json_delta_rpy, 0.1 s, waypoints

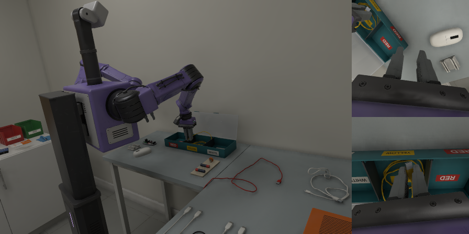R 530 -10 78, 8 3 -100, -36 93 0, 14. L 382 141 212, 24 -16 -96, -75 59 -28, 29. Base. Camera -336 -1012 573, 60 76 -26, 76 -64 -12

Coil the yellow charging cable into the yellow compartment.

{"right": {"position": {"x": 0.6, "y": 0.4, "z": -8.6}, "rotation": {"roll": -3.3, "pitch": 8.6, "yaw": -3.2}, "grip": 0.01}, "left": {"position": {"x": 0.5, "y": 0.1, "z": 0.3}, "rotation": {"roll": -0.1, "pitch": -0.3, "yaw": -0.2}}, "base": {"forward": -0.3, "left": 0.0, "turn_left": 0.0}}
